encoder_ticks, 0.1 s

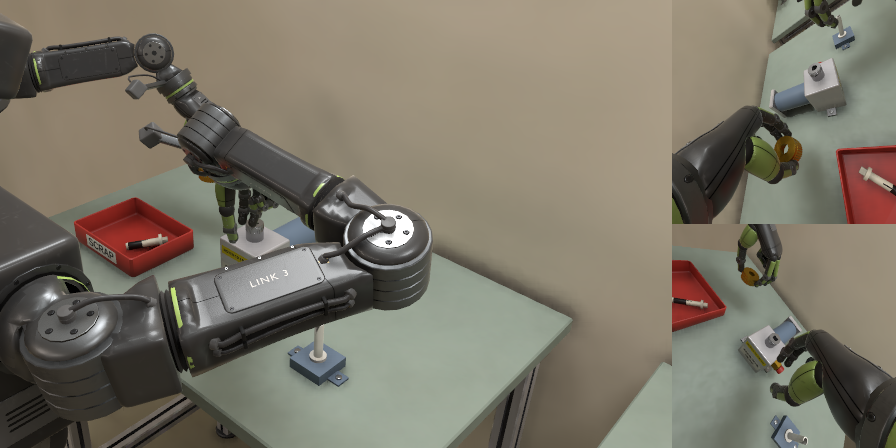R joints 101 32 -81 122 -110 84 -109, 420 -28 175, 1 0 -100, 93 36 1, 33, tips 15 21 124, 24 69 125, 6 70 125, -10 40 66, -21 39 60. L joints 98 47 -89 81 114 -66 -36, 554 197 144, 1 1 -100, -41 91 1, 36, tips 16 -20 124, 25 -70 126, 6 -72 125, -10 -43 56, -22 -42 51. Torso joints 364. Base. Camera -224 -738 755, 66 54 -51, 65 -76 5
3200,2415,1121,3442,799,3004,803,33,15,21,124,24,69,125,6,70,125,-10,40,66,-21,39,60,3160,2588,1032,2967,3344,1298,1643,36,16,-20,124,25,-70,126,6,-72,125,-10,-43,56,-22,-42,51,364,0,0,2048

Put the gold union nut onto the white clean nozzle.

3177,2558,1131,3498,814,2973,721,27,15,27,123,24,68,125,6,67,124,-10,40,66,-21,40,59,3161,2588,1032,2966,3344,1297,1642,22,17,-41,119,22,-60,123,6,-62,122,-10,-42,56,-21,-41,51,364,0,0,2048
